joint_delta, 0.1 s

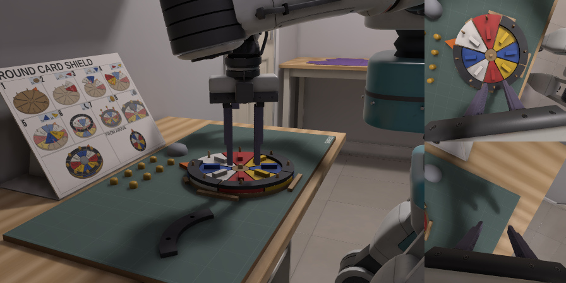R joints 94 43 -107 79 -84 78 19, 539 -291 104, -1 0 -100, 27 -96 0, 71. L joints 77 43 -89 124 -103 88 16, 349 144 86, 0 -1 -100, -91 -42 1, 43. Torso joints 309. Base. Camera 66 874 359, 42 -86 -29, -90 -43 -2

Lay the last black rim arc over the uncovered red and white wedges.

R501500500501500501501500 L517588486502509478352500 B500500500
